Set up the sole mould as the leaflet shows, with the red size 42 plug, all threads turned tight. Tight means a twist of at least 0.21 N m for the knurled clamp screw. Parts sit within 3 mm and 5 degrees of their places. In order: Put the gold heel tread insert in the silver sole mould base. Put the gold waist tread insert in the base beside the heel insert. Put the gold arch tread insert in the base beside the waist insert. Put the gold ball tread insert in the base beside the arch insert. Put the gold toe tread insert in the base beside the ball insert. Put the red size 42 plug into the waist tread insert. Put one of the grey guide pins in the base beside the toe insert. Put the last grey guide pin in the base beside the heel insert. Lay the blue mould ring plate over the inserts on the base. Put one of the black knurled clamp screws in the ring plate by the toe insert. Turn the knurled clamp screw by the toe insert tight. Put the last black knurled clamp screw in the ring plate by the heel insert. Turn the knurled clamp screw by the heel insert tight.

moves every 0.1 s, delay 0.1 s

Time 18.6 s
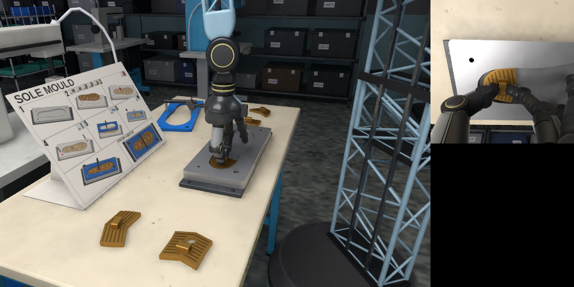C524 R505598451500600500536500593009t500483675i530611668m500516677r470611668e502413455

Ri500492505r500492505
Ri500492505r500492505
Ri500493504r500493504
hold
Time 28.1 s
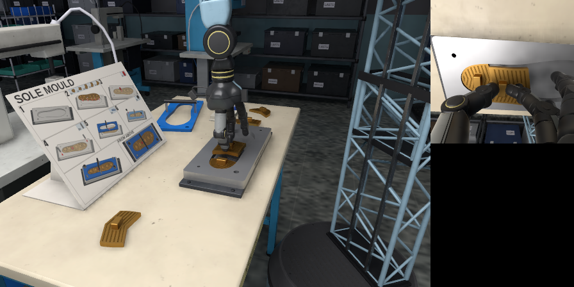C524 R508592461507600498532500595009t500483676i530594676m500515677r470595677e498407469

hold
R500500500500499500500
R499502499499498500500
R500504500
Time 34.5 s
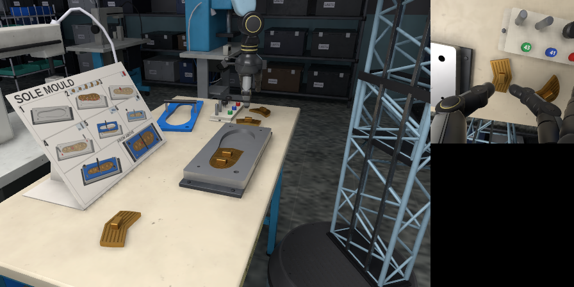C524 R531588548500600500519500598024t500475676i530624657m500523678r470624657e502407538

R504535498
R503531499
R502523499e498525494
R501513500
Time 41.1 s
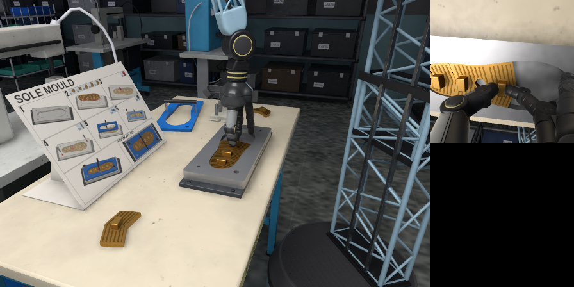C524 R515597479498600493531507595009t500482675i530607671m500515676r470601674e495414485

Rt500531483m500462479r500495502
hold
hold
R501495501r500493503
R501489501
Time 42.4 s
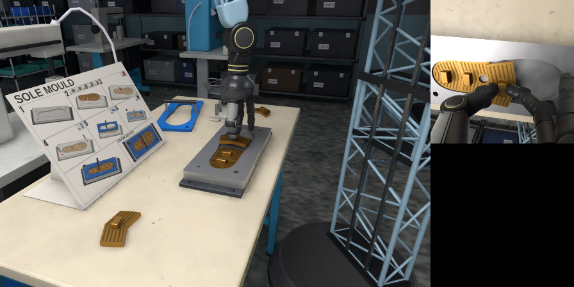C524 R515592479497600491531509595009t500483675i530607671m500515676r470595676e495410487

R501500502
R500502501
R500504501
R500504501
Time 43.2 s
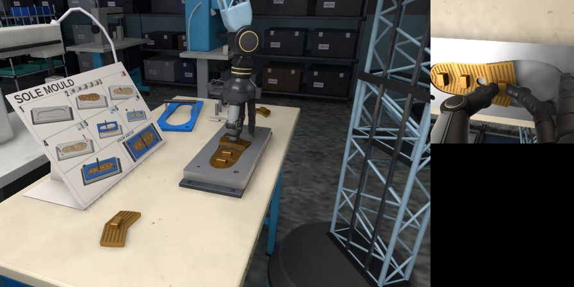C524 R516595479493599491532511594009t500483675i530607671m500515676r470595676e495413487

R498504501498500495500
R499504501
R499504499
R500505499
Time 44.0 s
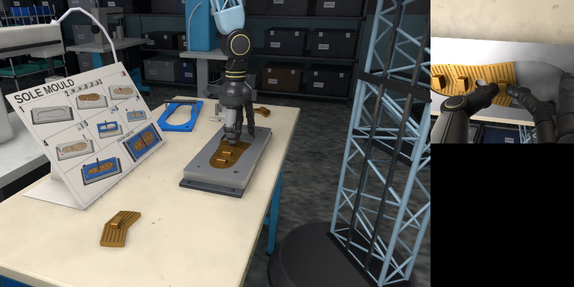C524 R515597479500600492533508594009t500483675i530607671m500515676r470597675e495414488

R501503501
hold
hold
R501497501
R501491501
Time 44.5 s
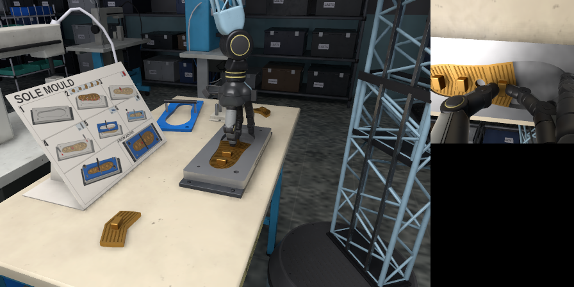C524 R515597479500600492533507594009t500483675i530607671m500515676r470597675e495414488

R501486501
R501485501
R500490500
hold
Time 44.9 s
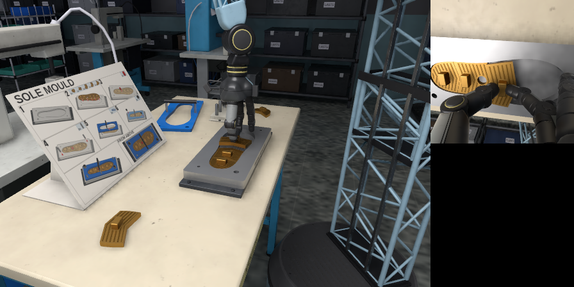C524 R515593479498599490532510594009t500483675i530607671m500515676r470595676e495410492

R500498500
hold
hold
R500501501499501497500
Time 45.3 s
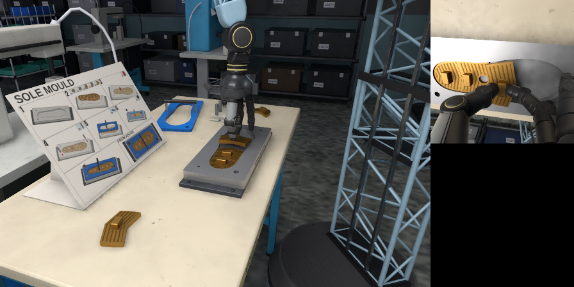C524 R515592479498599489532511594009t500483675i530607671m500515676r470595676e495410492

R500504503498501495500
R499505503498501495500
R499504502499500498500
R499502500
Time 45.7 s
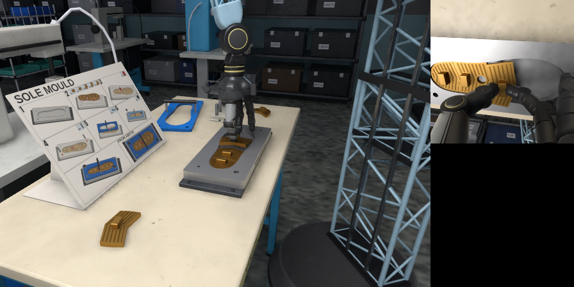C524 R515594480503599487534511593009t500483675i530607671m500515676r470595676e495412498

R499501500
R500501500501500503500e500501485
R501501500502500506500
R502503498
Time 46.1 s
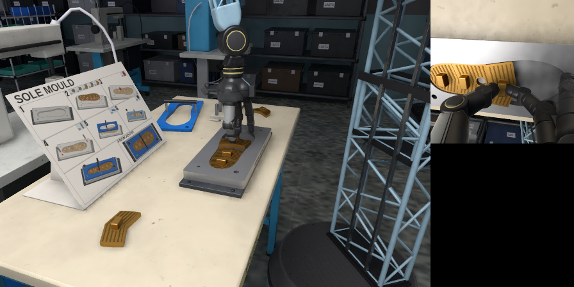C524 R515595480502599488534511594009t500483675i530607671m500515676r470595676e495412497

R501505498
R500505500
R500506500
R500506499
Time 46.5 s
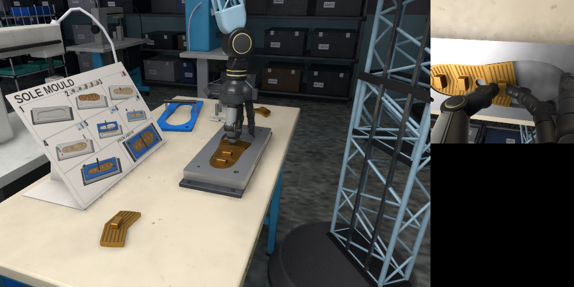C524 R515596479499600491534509594009t500483675i530607671m500515676r470596675e495413490

hold
R501504501
hold
hold
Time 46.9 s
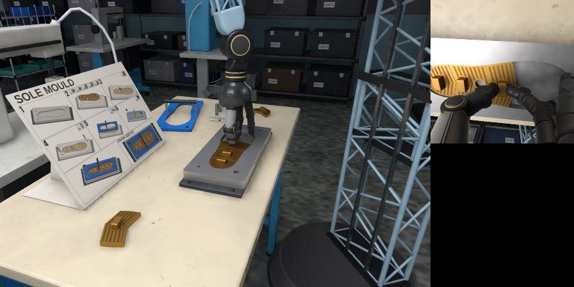C524 R515597479500600492534507594009t500483675i530607671m500515677r470597675e495414487

R501497501
R501491501
R501487501
R501486501
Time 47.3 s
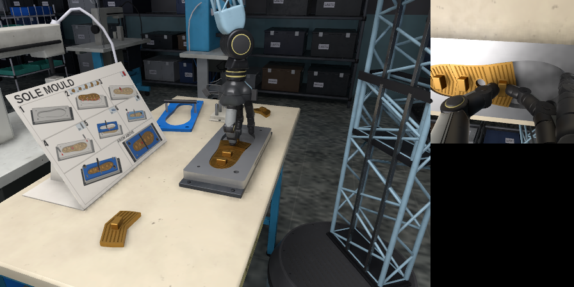C524 R515595479499600491533509594009t500483675i530607671m500515677r470595676e495412490

R501490500
hold
R500498500
hold
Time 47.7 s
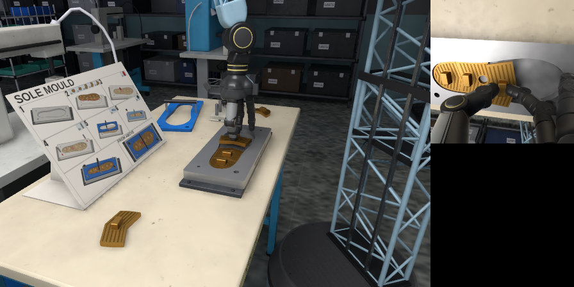C524 R515592479498599490533511594009t500483675i530607671m500515677r470595676e495410491

hold
R501501501500501504500
R502503502501501506500
R503505502501501505500
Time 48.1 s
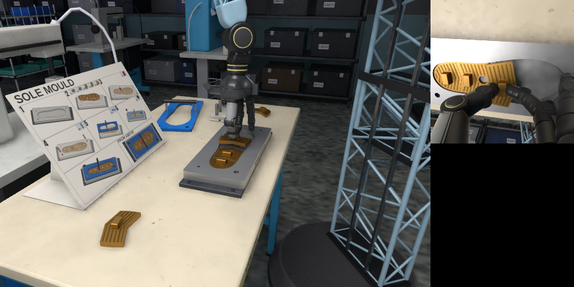C524 R515593479496599489533511594009t500483675i530607671m500515677r470595676e495410491

R500504500
R501503500
R502501500
R501501500499500497500
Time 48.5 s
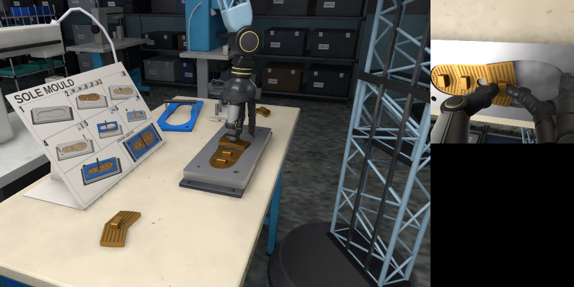C524 R515595480492599490534512593009t500483675i530607671m500515677r470595676e495413488

R499502500498500495500
R498504501498500495500
R499505501
R499506499
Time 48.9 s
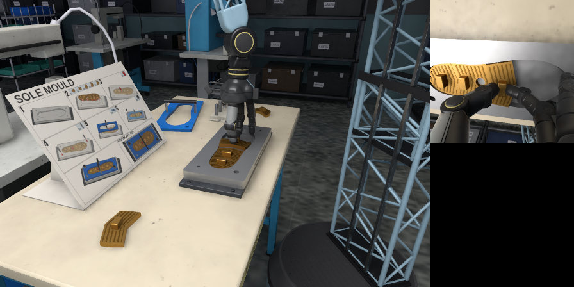C524 R515596480497599489534511593009t500483675i530607671m500515677r470595676e495413492

R500507499
R500506500
hold
R501505501
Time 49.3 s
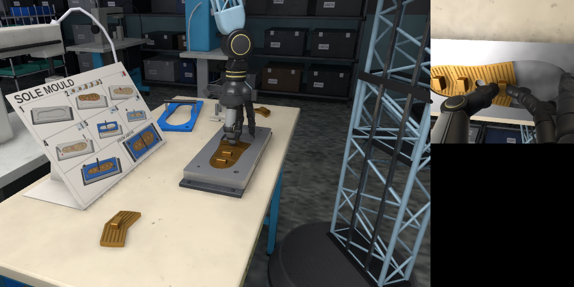C524 R515597479500600492535508593009t500483675i530607671m500515677r470598674e495414489

hold
hold
R501498501
R501492501
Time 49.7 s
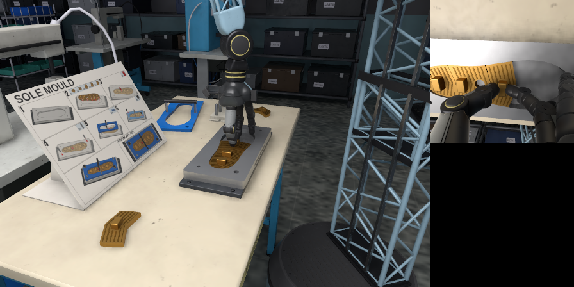C524 R515597479500600492535507593009t500483675i530607671m500515677r470598674e495414488

R501487501
R501486501
R500490500
Re500495503
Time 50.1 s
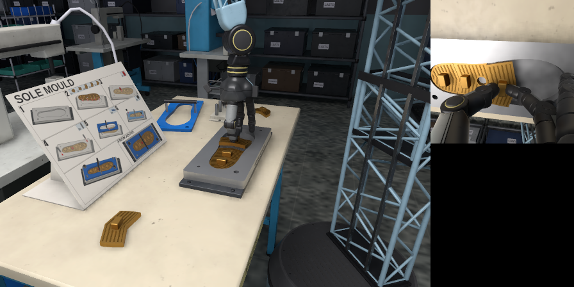C524 R515594480498599489534511593009t500483675i530607671m500515677r470595676e495411492

hold
hold
hold
R500498500501500498500
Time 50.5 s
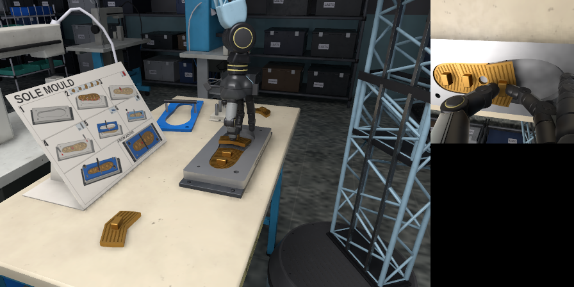C524 R515593479497599489534512593009t500483675i530607671m500515677r470595676e495410493

R500498500503499497500
R499498499504498496500
R499498499504498496500
R499499499502499497500
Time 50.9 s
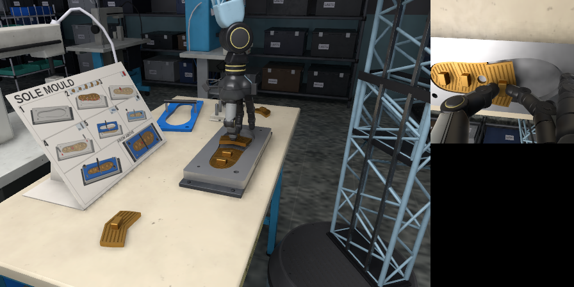C524 R515593479502600492533507594009t500483675i530607671m500515677r470595676e495409489

R500502500
R501504500
R500504500
R499502500
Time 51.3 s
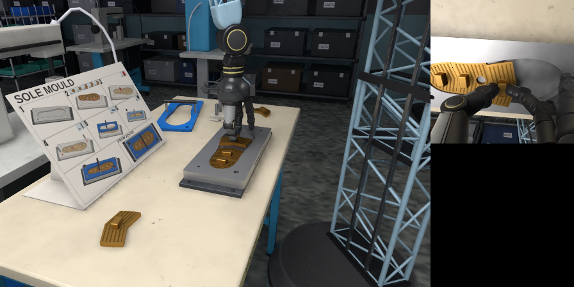C524 R515594479504600494533505594009t500483675i530607671m500515677r470595676e495410487

R498501500
R499501500502500503500
R501502499503500506500
R502503498503500505500t500530484m500461478
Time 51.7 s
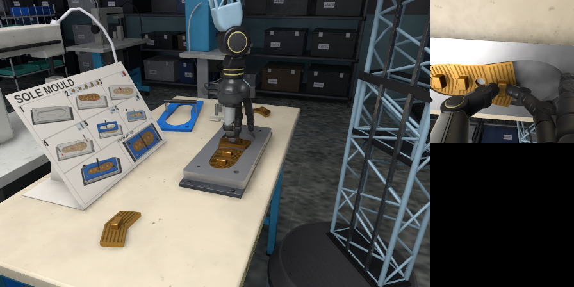C524 R515595479501600495533504594009t500483675i530607671m500515677r470595676e495411485

R501504499503500501500
R500505500
R500504499502500499500
R500502498
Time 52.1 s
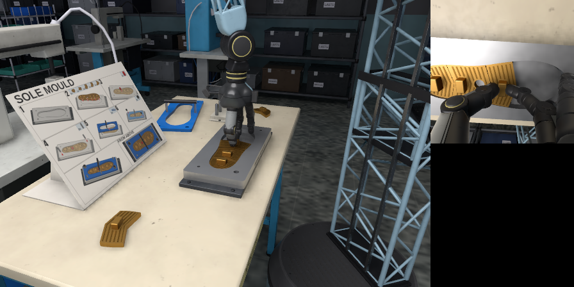C524 R515597479499600498533502595009t500483675i530607671m500515677r470595676e496413477

R500500498
R500500500
hold
hold
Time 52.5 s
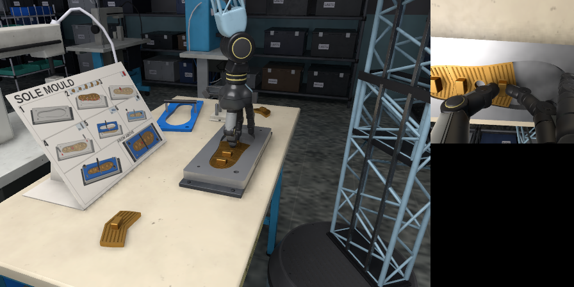C524 R515598478499600499533501595009t500483675i530607671m500515677r470595676e497414475

R500501500t500516493m500478491
R500502500t500499500m500499500
Rm500500499
R500502500t500499500m500500499
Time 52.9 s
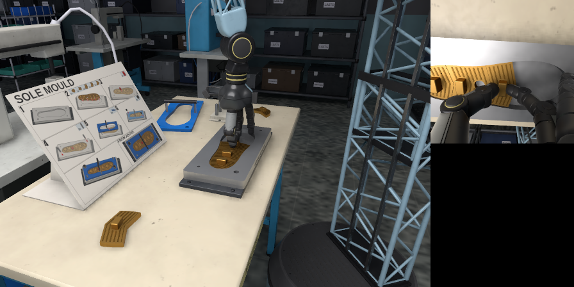C524 R515598478499600499533501595012t500482675i530607671m500517677r470595676e497414475

Rt500499500m500500499
Rt500498500
Rt500495500m500502500
Rm500503500
Rt500495501
Rt500495502
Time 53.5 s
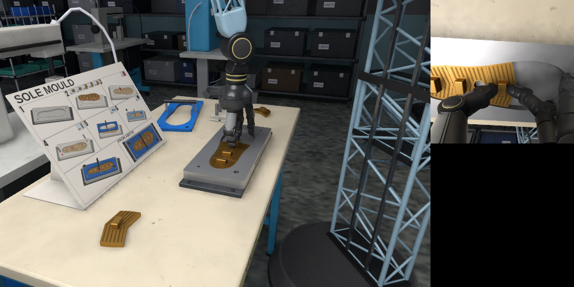C524 R515598479499600499533501594015t500480674i530607671m500519676r470595676e497414475

Rt500495502m500502501
R500501500
R500500500t500495502
hold
R499493497500499501500t500496501m500499500
R496480493500497501500e504480487
R488471482499490508500t500499500i500506496m500499500r500510495e509473469
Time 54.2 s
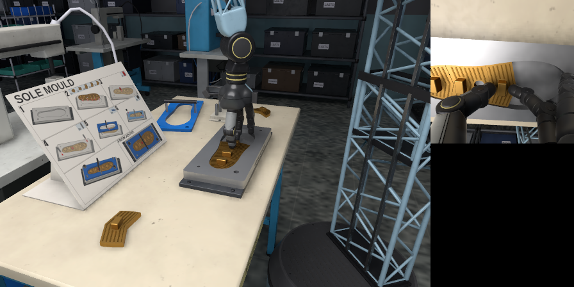C524 R515597478499600499532501595022t500476676i530607671m500521677r470595676e497414475

R478471467498481518500t500501500i500507495m500501501r500517491e515477449
R473477457497476527500r500517490
R472485457498477530500i500510492m500502501r500516490
R475491461498479531500m500501500r500513491
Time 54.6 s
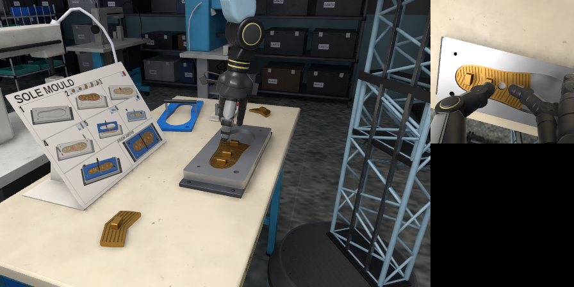C524 R505585465474596492505510599023t500475676i530613667m500521678r470611667e504406452

R472495459498478534500i500509493r500510492e519538451
R467496454499476537500i500508493
R463498449503475535500i500505496e526547453
R461500446507475529500i500503497r500504496
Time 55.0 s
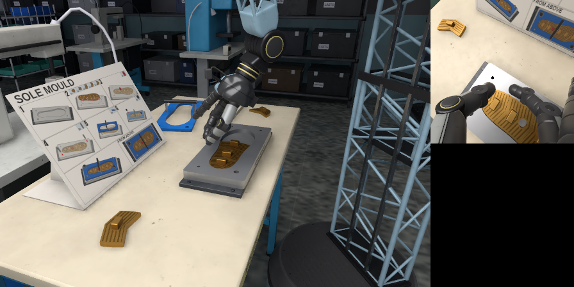C524 R492582447440577477470506595023t500476676i530623659m500522678r470621660e513421433

R460501444512476518500
R458501444518476507500i500502498e530492459
R461502449520479497500i500504496e525478467
R469502457519482490500r500505496e515472482
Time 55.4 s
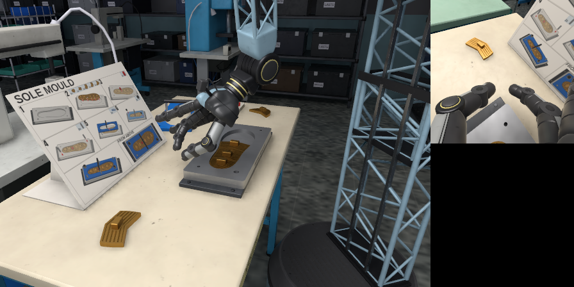C524 R476583425435569468441481578023t500476676i530622660m500522678r470622660e524421418

R474501465518485487500e505472494
R476502471518486486500r500502498e498475504
R478501473515487486500i500503497e489479515
R482505477513488486500e481489525
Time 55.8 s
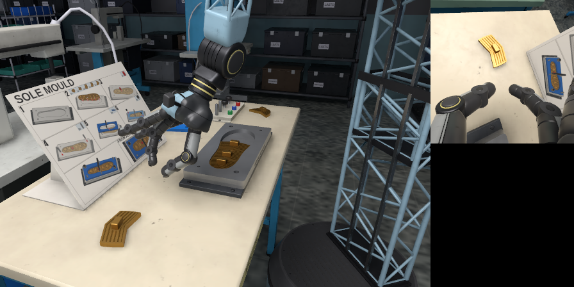C524 R467584412452584474424475561023t500476676i530622659m500522678r470625657e525413416

R483503479512489486500i500503497
R483504480512489486500
R483504480511489487500
R482505480510489488500i500503497
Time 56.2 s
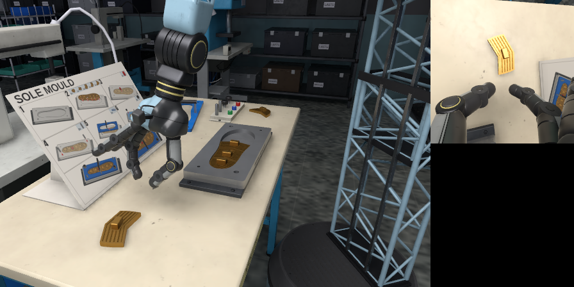C524 R461586403472595484412481544023t500476676i530621660m500522678r470625657e516411428

R484507480508489489500
R485509480507490490500e486539526
R486511480506490490500i500503497e495543515
R486511479506490490500
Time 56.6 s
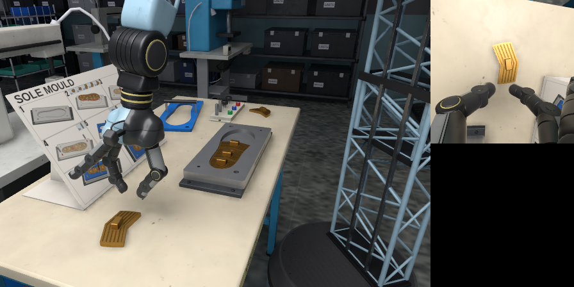C524 R454590395489599495404491526023t500476676i530620661m500522678r470625657e507427444

R487516483505490492500i500503497
R488521486503492495500i500503497
R494521491501494497500i500506494
R497511495i500507494
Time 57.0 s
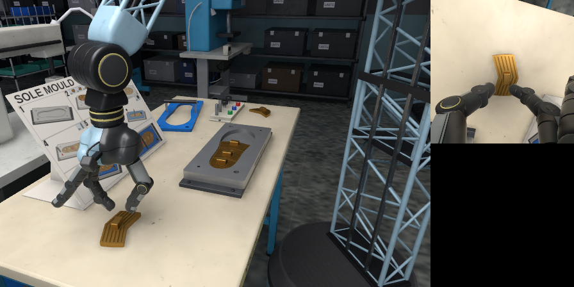C524 R449597388500600500401500514023t500476676i530618663m500522678r470625657e510448444

hold
Ri500505496
Ri500502498
R499501500i500501499
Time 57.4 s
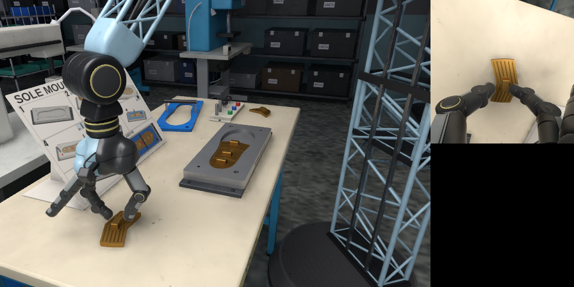C524 R449598388500600500401500512023t500476676i530624658m500522678r470625657e511449444

R497506502500501501500
R495510504
R496512503
R498510501
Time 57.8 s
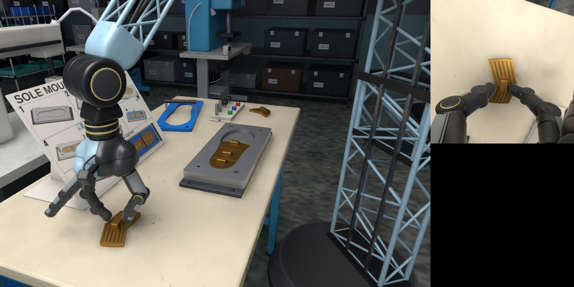C524 R447601389500600500401500513023t500476676i530624657m500522678r470625657e512454444

R500506500
hold
hold
hold
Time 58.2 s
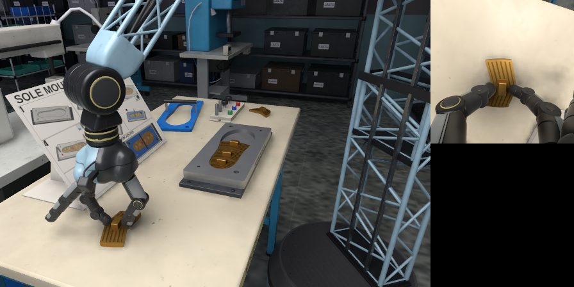C524 R447603389500600500401500513023t500476676i530624657m500522678r470625657e513456444

hold
R501501500
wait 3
Rt500502500m500499500
Rt500505500m500495500
hold
Rt500505500
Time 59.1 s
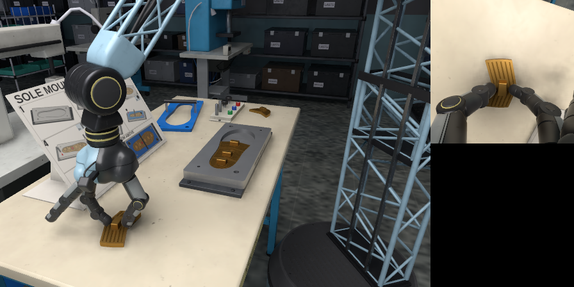C524 R447603389499600500401499513020t500477676i530624657m500521678r470625657e513456444

Rt500505500m500496500
Rt500502500m500496500
Rt500505498i500499500m500493497r500499501
Rt500516493i500496503m500476489r500494505
Rt500527486i500493506m500462478r500493506
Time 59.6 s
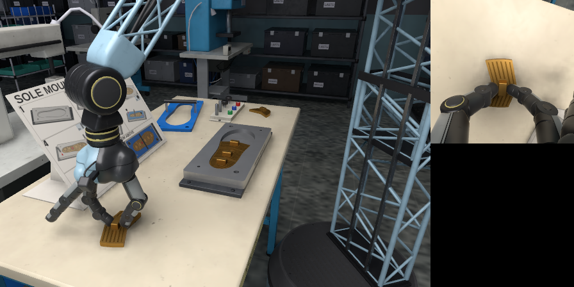C524 R447603389499600500401499513013t500481676i530624658m500517678r470624657e513456444

Rt500530484i500492506m500458474r500492506
Rt500531484i500492506m500458475r500492506
R500499500i500492506m500459476r500492506
R500496501i500492505r500492505
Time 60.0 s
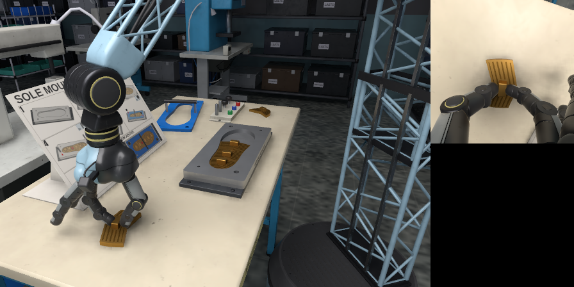C524 R447603389500600500401500513010t500481676i530615664m500515676r470615664e513456444

R500488502500501501500i500492505m500460477r500492505
R502479504500502501500i500492505r500492505
R508473513500507500500i500492505r500492505
R516471523500511499500i500492504r500492504
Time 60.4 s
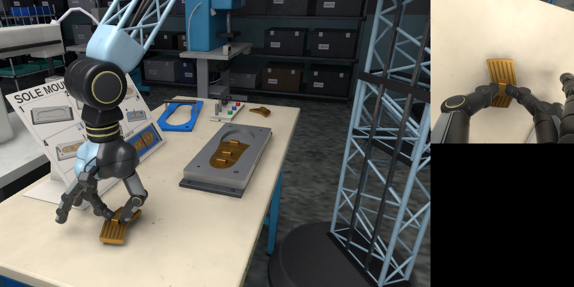C524 R448598389499600500401499515009t500482676i530605671m500515676r470604672e509445445

R522473533500516499500i500493504
R527476539500519499500i500494503r500496502e487444514
R532481544500522498500r500496501
R534485548500523498500
